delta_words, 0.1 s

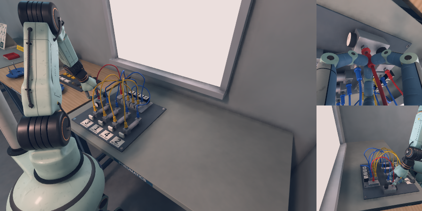R -396 604 912, 25 93 28, 58 -38 72, 9, tips 0 -11 131, 11 6 132, -12 5 132. Base. Camera 693, 0 60 80, 100 1 0

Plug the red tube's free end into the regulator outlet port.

R right 1 down 3 close 9t500503499i484496489m517496489 B500500500
